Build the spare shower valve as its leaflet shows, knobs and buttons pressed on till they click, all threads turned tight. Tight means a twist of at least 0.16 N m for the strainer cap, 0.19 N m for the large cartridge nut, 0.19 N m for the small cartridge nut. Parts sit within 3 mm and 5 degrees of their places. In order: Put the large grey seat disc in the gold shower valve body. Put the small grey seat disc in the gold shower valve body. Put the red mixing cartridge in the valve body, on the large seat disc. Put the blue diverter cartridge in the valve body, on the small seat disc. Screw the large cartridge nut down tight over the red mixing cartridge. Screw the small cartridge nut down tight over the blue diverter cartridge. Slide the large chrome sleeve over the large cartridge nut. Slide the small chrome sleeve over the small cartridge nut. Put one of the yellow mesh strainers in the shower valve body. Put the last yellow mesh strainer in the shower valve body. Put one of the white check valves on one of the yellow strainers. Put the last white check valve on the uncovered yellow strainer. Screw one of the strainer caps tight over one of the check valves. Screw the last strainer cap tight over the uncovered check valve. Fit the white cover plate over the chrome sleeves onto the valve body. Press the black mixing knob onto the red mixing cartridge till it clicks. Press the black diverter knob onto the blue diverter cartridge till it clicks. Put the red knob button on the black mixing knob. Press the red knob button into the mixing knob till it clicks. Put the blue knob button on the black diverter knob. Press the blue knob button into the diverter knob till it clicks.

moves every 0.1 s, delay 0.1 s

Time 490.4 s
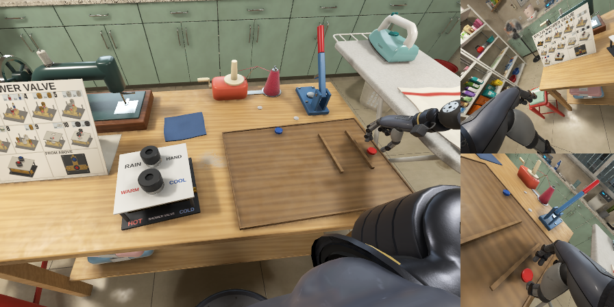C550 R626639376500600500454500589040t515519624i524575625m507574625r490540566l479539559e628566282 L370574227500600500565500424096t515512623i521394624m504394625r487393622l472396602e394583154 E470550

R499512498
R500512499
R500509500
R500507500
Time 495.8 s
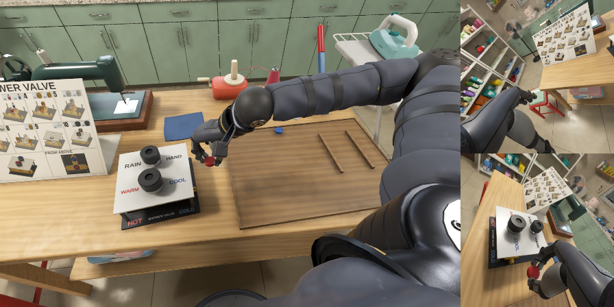C550 R484614339500600500412500548022t515526624i524564625m506563625r490543556l478541551e585555339 L370574227500600500565500424096t515512623i521394624m504394625r487393622l472396602e394583154 E470550

R448492487501519501500
R450494486501519501500
R455497487500519500500t500517496m500492497e432498506
R461501489500518500500e439499500
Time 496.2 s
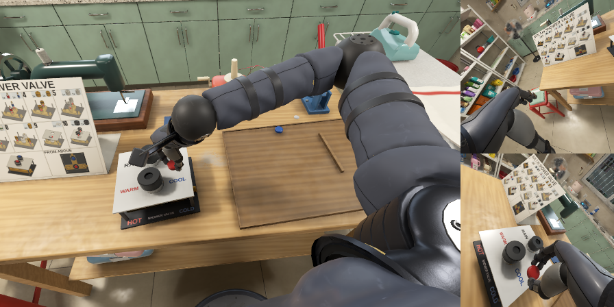C550 R462611333500600500429500571022t515526624i524564625m506563625r490543556l478541551e554554348 L370573227500600500565500424096t515512623i521394624m504394625r487393622l472396602e394583154 E470550

R471503493500518500500e450501496
R481503495500517500500
R491501497501511500500
hold
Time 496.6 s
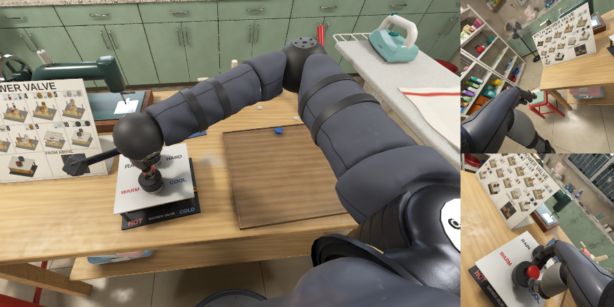C550 R449613329500600500451500587022t514526624i524563625m506563625r490543556l478541551e532556347 L370574227500600500565500424096t515512623i521394624m504394625r487393622l472396602e394583154 E470550

hold
Rt502518495i498492498
hold
hold
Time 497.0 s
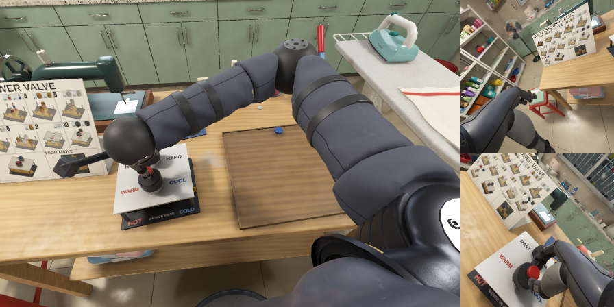C550 R448613329500600501454500589022t514526624i524563625m506563625r490543556l478541551e530556346 L370574227500600500565500424096t515512623i521394624m504394625r487393622l472396602e394583154 E470550

R500505500
R501509501
R501510501
R501508500
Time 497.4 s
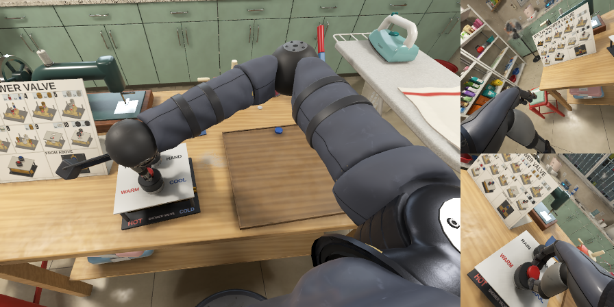C550 R448614329500600501454500589023t514526624i523564625m506563625r490543556l478541551e530557346 L370574227500600500565500424096t515512623i521394624m504394625r487393622l472396602e394583154 E470550

hold
hold
R500500500
hold
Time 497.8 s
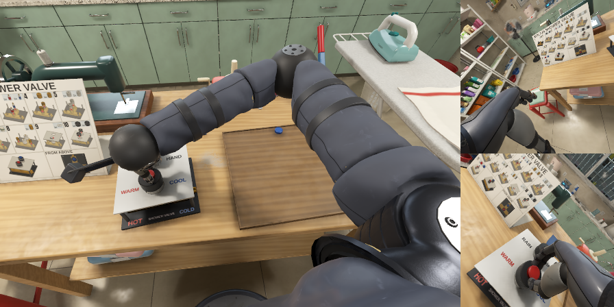C550 R448617329500600501454500589023t514526624i523564625m506563625r490543556l478541551e530558346 L370574227500600500565500424096t515512623i521394624m504394625r487393622l472396602e394583154 E470550

Rt502513497i499493498m500494498
Rt501505499i500498499m500498499
R500501500t500499500i500501500m500501500
Rt499498500i500502500m500502500
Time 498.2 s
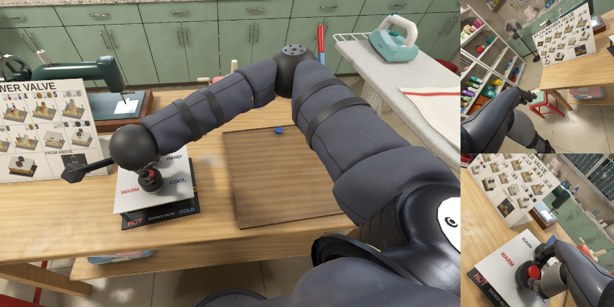C550 R448617329500600501454500589023t515526624i523564625m506564625r490543556l478541551e530558346 L370574227500600500565500424096t515512623i521394624m504394625r487393622l472396602e394583154 E470550

Rt500497500i500503500m500503500
Rt500496500i500504500m500504500
Rt500495500i500508500m500507500r500498504l500500503
Rt500498500i500507500r500499503l500499503
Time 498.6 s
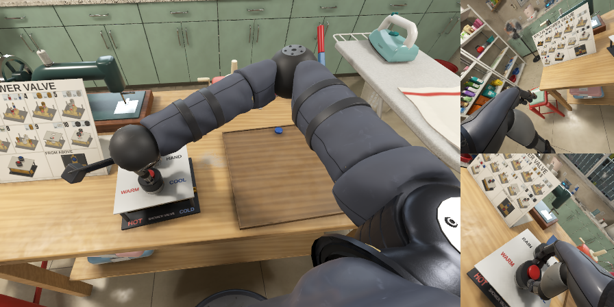C550 R448617329500600501454500589030t515522624i523567625m506567625r490543556l478541551e530558346 L370574227500600500565500424096t515512623i521394624m504394625r487393622l472396602e394583154 E470550

Ri500506500r500498506l501498506
Ri500501500r500499504
Rt500501500i500499500r500500504l500500503
R500499500i500498500r500500502l500500502
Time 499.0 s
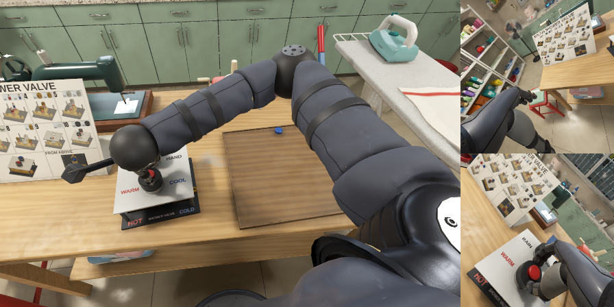C550 R448617329500600501454500589039t515520624i523575625m506573625r490541562l479539557e530558346 L370574227500600500565500424096t515512623i521394624m504394625r487393622l472396602e394583154 E470550

R500493500r500500502l500500502
R500487501r500500502
R497489506r500500502
R494494511r500499501
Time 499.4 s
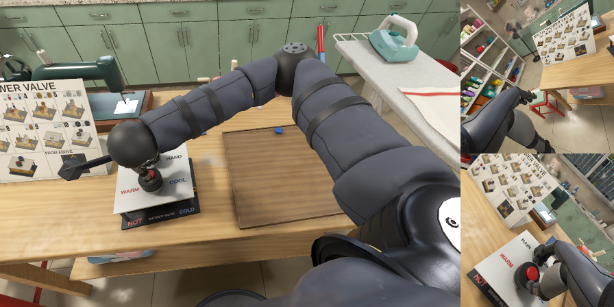C550 R448614329500600501454499589037t515521624i523573625m506573625r490541565l478539559e530557346 L370574227500600500565500424096t515512623i521394624m504394625r487393622l472396602e394583154 E470550

R493499514
R493502514
R496502509
hold
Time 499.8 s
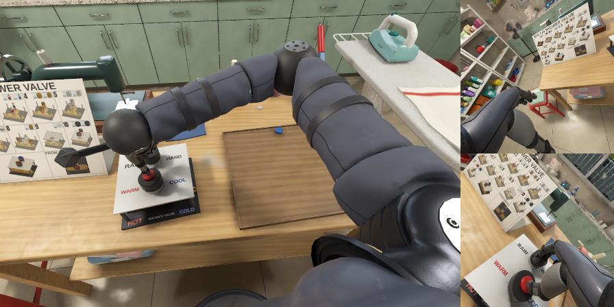C550 R446613334501600500454500589037t515521624i523573625m506573625r490540566l478539559e530557346 L370574227500600500565500424096t515512623i521394624m504394625r487393622l472396602e394583154 E470550

hold
hold
hold
R500501500
R500504500e500499500
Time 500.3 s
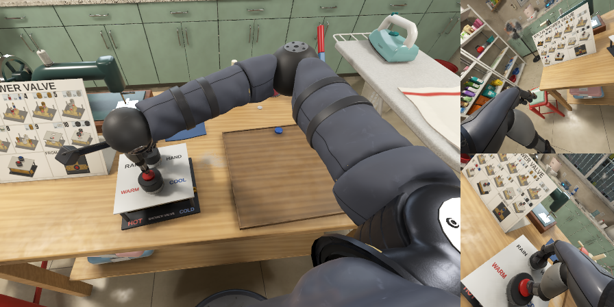C550 R445613335500600501454500589037t515521624i523573625m506573625r490540566l478539559e530557346 L370574227500600500565500424096t515512623i521394624m504394625r487393622l472396602e394583154 E470550

R500505500
R500505500
R500508500
R501510500t501500500
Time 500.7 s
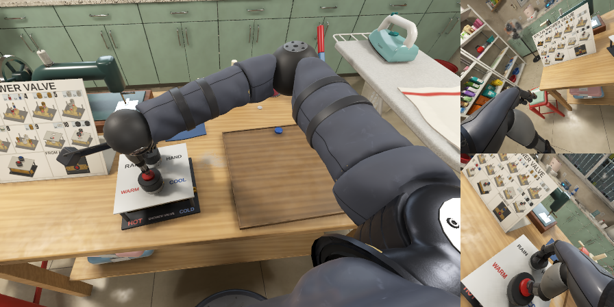C550 R445614336500600501454500589037t515521624i523573625m506573625r490540566l478539559e530557347 L370574227500600500565500424096t515512623i521394624m504394625r487393622l472396602e394583154 E470550

R501511500
R500500501
Rt501499501
hold
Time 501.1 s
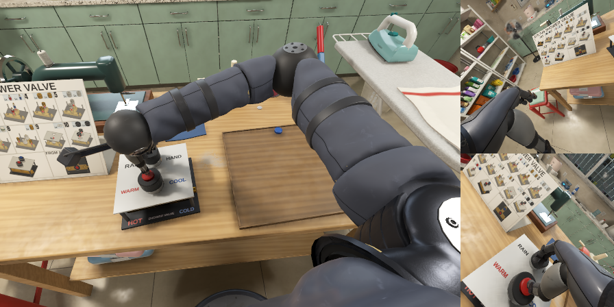C550 R445614336501600500454500589036t515522624i523573625m506573625r490540566l478539559e530557347 L370574227500600500565500424096t515512623i521394624m504394625r487393622l472396602e394583154 E470550

hold
hold
R501501500t499500500
hold
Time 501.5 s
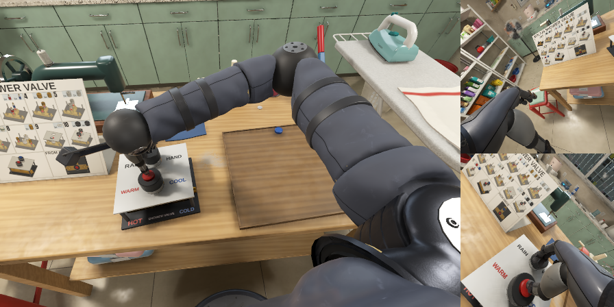C550 R445614336500600500454500589037t516521625i523573625m506573625r490540566l478539559e530557347 L370574227500600500565500424096t515512623i521394624m504394625r487393622l472396602e394583154 E470550

R501499500500497500500t499497500i500502500m500502500
R502495500500491500500
R510492506500488501500i500501500m500501500
R525492517500487501500
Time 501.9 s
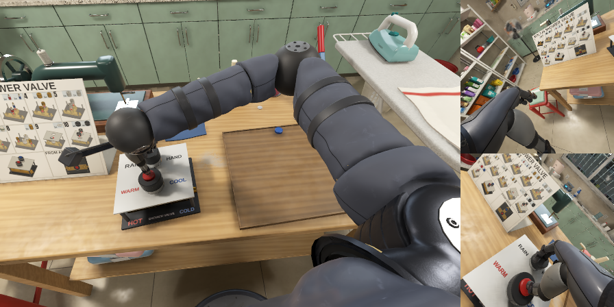C550 R445613335501600500448500586040t515519625i523574625m506574625r490540566l478539559e532556347 L370574227500600500565500424096t515512623i521394624m504394625r487393622l472396602e394583154 E470550

R538497524500486500500t500501500e556496503
R543505527500486500500t500501500e561499499
R543511527499486500500e560504494
R543514526499486500500e559505490
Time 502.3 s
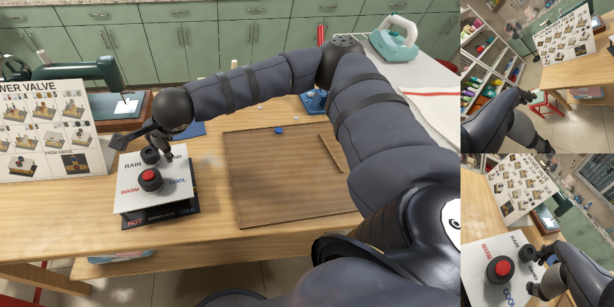C550 R459613345500600501432499573040t515519625i523574625m506574625r490540566l478539559e554555348 L370574227500600500565500424096t515512623i521394624m504394625r487393622l472396602e394583154 E470550

R542513527500487500500e554504487
R542513527500489500500e549502485
R543514527500491500500
R543513527500491500500
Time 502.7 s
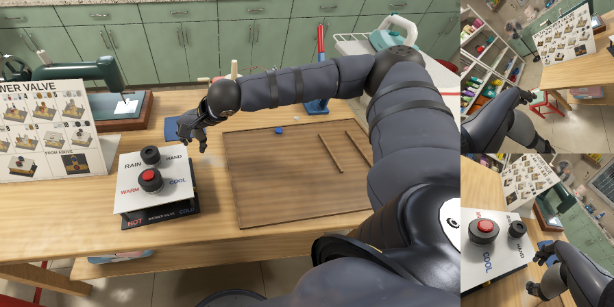C550 R477619356500600500419500559040t515519625i523574625m506574625r490540566l478539559e577557342 L370574227500600500565500424096t515512623i521394624m504394625r487393622l472396602e394583154 E470550

R543513527500491500500
R543513527500491500500
R542513527500491500500
R542513527500490500500
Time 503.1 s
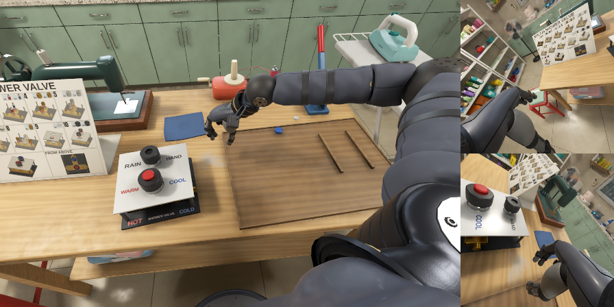C550 R496624368500600500412500548040t515519625i523574625m506574625r490540566l478539559e593559334 L370574227500600500565500424096t515512623i521394624m504394625r487393622l472396602e394583154 E470550

R543513527500490500500
R543513527500491500500
R542513527500491500500e507503494
R542514527500490500500e503503497
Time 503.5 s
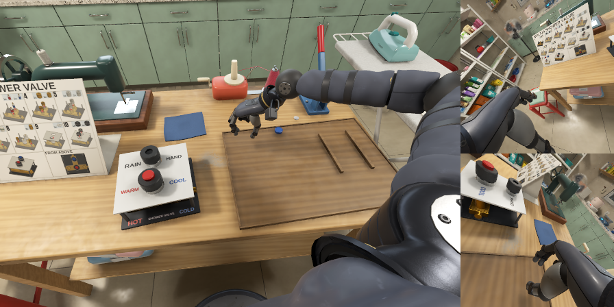C550 R515630380499600500406500535040t515519625i523574625m506574625r490540566l478539559e600560329 L370574227500600500565500424096t515512623i521394624m504394625r487393622l472396602e394583154 E470550

R542513527501490500500e500505500
R542513526500490500500e497506502
R540512525500490500500
R535511523501490500500
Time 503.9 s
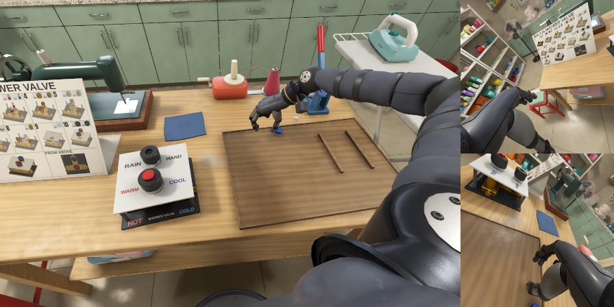C550 R534635392499600500402499522040t515519625i523574625m506574625r490540566l478539559e601562328 L370574227500600500565500424096t515512623i521394624m504394625r487393622l472396602e394583154 E470550

R528509518501491499500
R520506512500491499500
R512503507500493500500
R504502503
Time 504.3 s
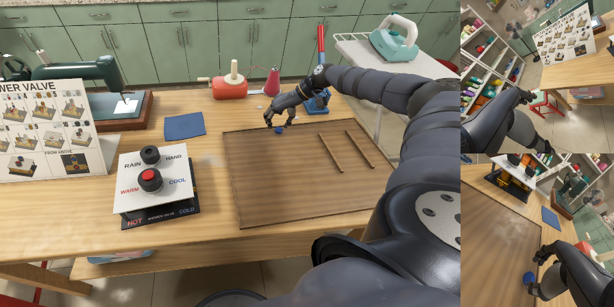C550 R546639400499600500400499508040t515519625i523574625m506574625r490540566l478539559e596566331 L370574227500600500565500424096t515512623i521394624m504394625r487393622l472396602e394583154 E470550

hold
hold
hold
hold
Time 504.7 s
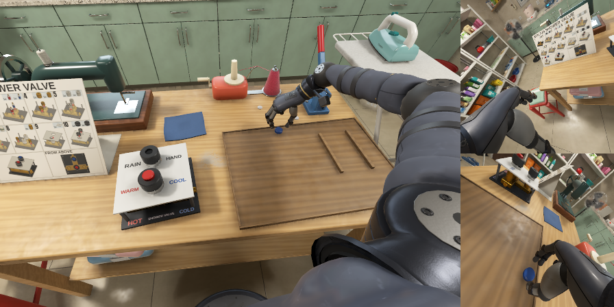C550 R547640400499600500400499505040t515519625i523574625m506574625r490540566l478539559e595567332 L370574227500600500565500424096t515512623i521394624m504394625r487393622l472396602e394583154 E470550

R500504500500499499500
R499508500
R499509501500500499500
R500508501
R500507500
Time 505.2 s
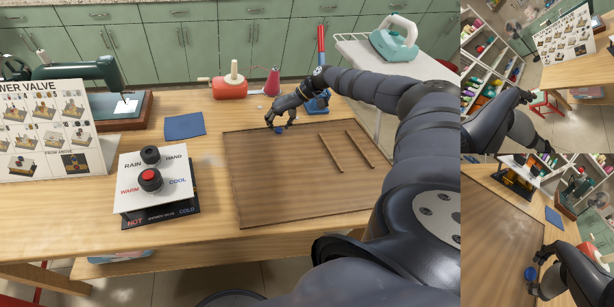C550 R547642401500600500400500504040t515519625i523574625m506574625r490540566l478539559e593568333 L370574227500600500565500424096t515512623i521394624m504394625r487393622l472396602e394583154 E470550

R500506499
R500504499
hold
hold
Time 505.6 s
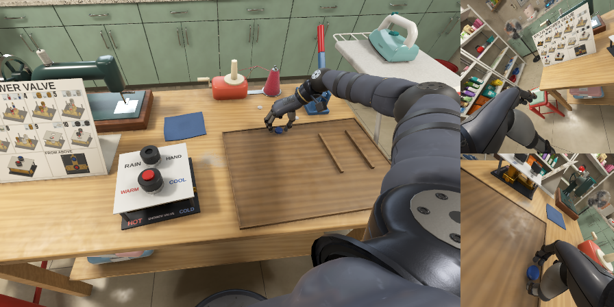C550 R547645400500600500400500504040t515519625i523574625m506574625r490540566l478539559e593569333 L370574227500600500565500424096t515512623i521394624m504394625r487393622l472396602e394583154 E470550

hold
Rt500506500i500495500m500495500
R500501500
Rt500505500i500495500m500495500
Rt500505500i500495500m500495500
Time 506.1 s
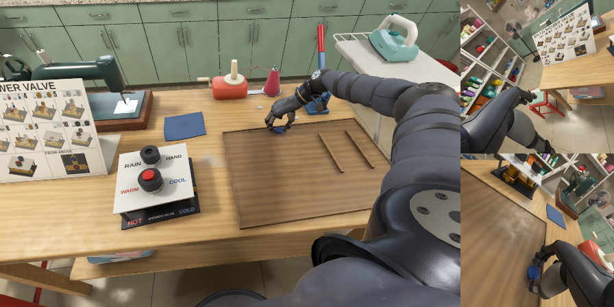C550 R547645400501600500400501504032t515524625i523570625m506571626r490540566l478539559e593569333 L370574227500600500565500424096t515512623i521394624m504394625r487393622l472396602e394583154 E470550

Rt500505500i500495500m500495500
Rt500505500i500495500m500494500
Rt500504499i500498499m500498499
Rt501511497i499496499m500496498r500501498l501500498
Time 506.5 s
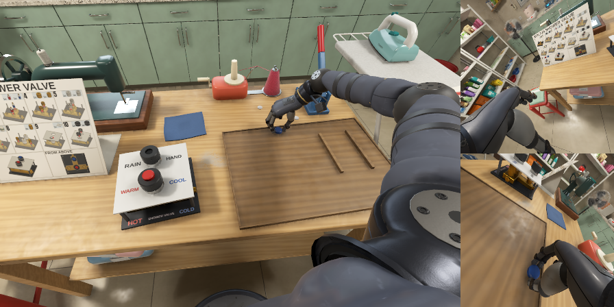C550 R547645400500600500400500504025t515526625i524566626m506566626r490540566l478539559e593569333 L370574227500600500565500424096t515512623i521394624m504394625r487393622l472396602e394583154 E470550

Rt502518495i499493498m500493497r500500497
Rt502518495i499492498m500492497r500500497l501500497
Rt501518494i499490497m500491496r500500497
Rr500500497l500500498
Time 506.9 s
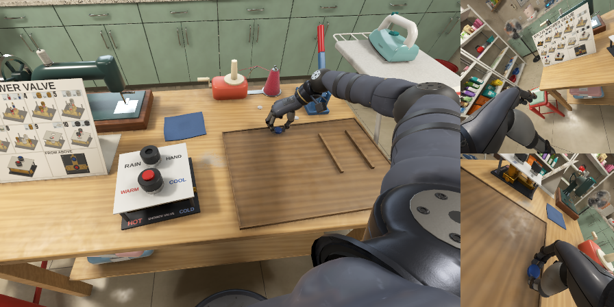C550 R547645400500600500400500504023t515529624i524566626m507566625r490540563l479539557e593569333 L370574227500600500565500424096t515512623i521394624m504394625r487393622l472396602e394583154 E470550

R500499500t501517495r500500497l500500498
R500491500m499491497r500500497l500500498
R496483498
R482477491r500501497l500501498
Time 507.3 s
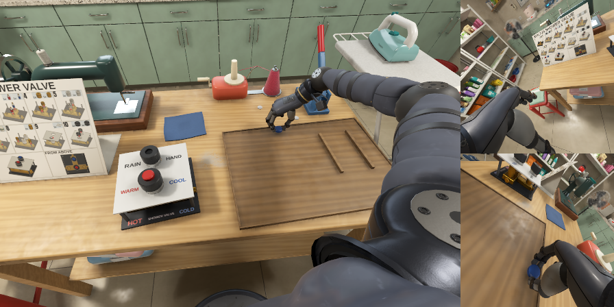C550 R547643400500600500400500504023t515528624i524566625m506566625r490540559l479539554e593568333 L370574227500600500565500424096t515512623i521394624m504394625r487393622l472396602e394583154 E470550

R467475484e507486497
R457479480e504487498
R453484478r499501499l500501499e499491502
R452486477
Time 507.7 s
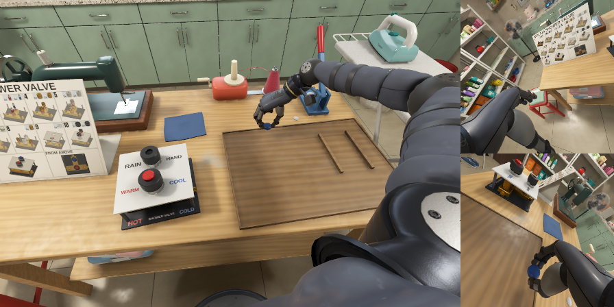C550 R532634393501600500400501504022t515528624i524566625m506565625r490541557l479541552e596564332 L370574227500600500565500424096t515512623i521394624m504394625r487393622l472396602e394583154 E470550

R452486477
R452486477r500502499l500501499
R452486476
R453486477e482492512
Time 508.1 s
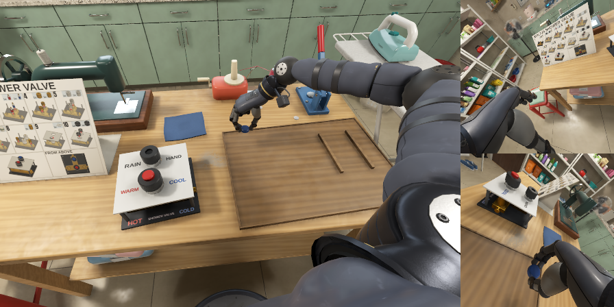C550 R511628383501600500400501504022t515528624i524566625m506565625r490543556l478542551e593561334 L370574227500600500565500424096t515512623i521394624m504394625r487393622l472396602e394583154 E470550

R453486477e479490513
R452486477e477491513
R452487477e474493513
R453486477e471492513
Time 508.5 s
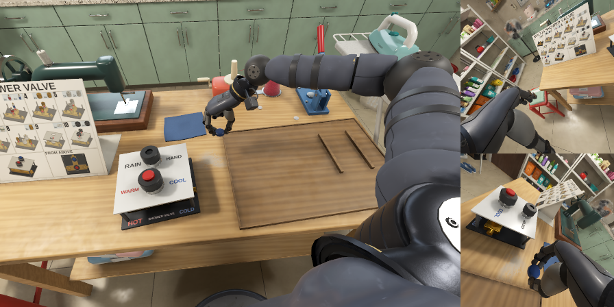C550 R490622373501600500400501504022t515528624i524566625m506565625r490543556l478542551e584558339 L370574227500600500565500424096t515512623i521394624m504394625r487393622l472396602e394583154 E470550

R453486477e470492512
R453486477e467489511
R452486477
R452486477
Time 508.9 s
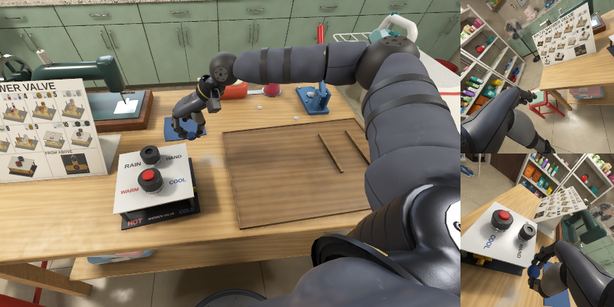C550 R469615363501600500400501504022t515528624i524566625m506565625r490543556l478542551e571553344 L370574227500600500565500424096t515512623i521394624m504394625r487393622l472396602e394583154 E470550

R453488477
R457494479e462491504
R463500482
R473502487
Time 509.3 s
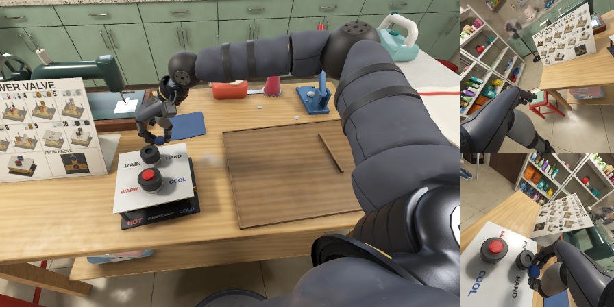C550 R450611354501600500400501504022t515528624i524566625m506565625r490543556l478542551e554549347 L370574227500600500565500424096t515512623i521394624m504394625r487393622l472396602e394583154 E470550

R482502491
R491502495
hold
hold
